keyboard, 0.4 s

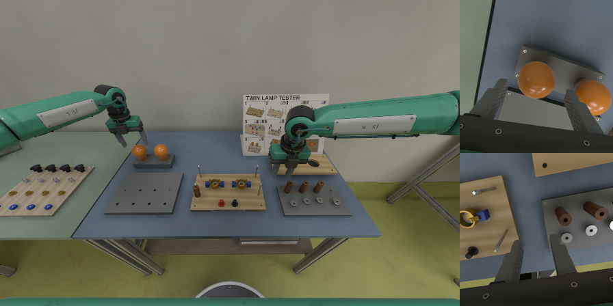R 183 420 351, -1 100 0, 100 1 1, 37. L -418 423 530, 0 100 0, 99 0 17, 79. Base. Head 0 42. Camera 553, 0 67 74, 100 0 0

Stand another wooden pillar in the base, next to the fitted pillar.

R> d92 f13 w5
